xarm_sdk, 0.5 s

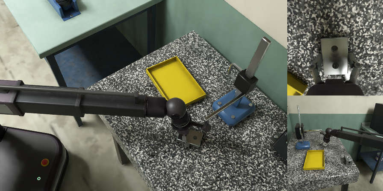R 990 75 12, 37 -6 -93, -17 -98 0, 60. Camera 912 -403 1037, -11 52 -84, 98 18 -1
arm.set_servo_cartesian([990.4, 75.1, 12.2, -179.9, -21.9, -10.0])
arm.set_gripper_position(726)

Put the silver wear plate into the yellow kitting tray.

arm.set_servo_cartesian([989.2, 75.0, 50.9, -179.9, -22.0, -10.0])
arm.set_gripper_position(606)
